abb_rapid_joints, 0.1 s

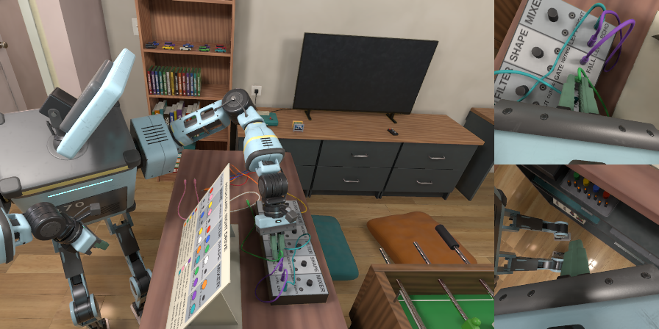R joints 139 30 -102 137 -78 45 -5, 284 9 61, -17 50 -85, 95 31 0, 0. L joints 1 127 10 99 121 -34 -3, 575 437 68, 47 -13 -87, -30 -95 -2, 8. Torso joints 344. Base. Camera 1005 -9 781, -68 48 -55, 54 84 7
T_ROB_R: MoveAbsJ [139.4,29.9,-102.2,136.7,-78.2,45.1,-5.2], vmax, fine, tool0;
T_ROB_R: g_MoveTo 0.0;
T_ROB_L: MoveAbsJ [0.7,126.7,10.4,99.4,120.5,-33.9,-2.9], vmax, fine, tool0;
T_ROB_L: g_MoveTo 8.5;
Set_torso [343.9];
Set_base [0.0,0.0,0.0];

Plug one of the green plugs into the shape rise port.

T_ROB_R: MoveAbsJ [139.3,29.6,-102.0,136.2,-77.7,45.3,-5.6], vmax, fine, tool0;
T_ROB_R: g_MoveTo 0.3;
T_ROB_L: MoveAbsJ [-2.2,126.6,10.7,98.6,120.8,-33.8,-3.4], vmax, fine, tool0;
T_ROB_L: g_MoveTo 0.0;
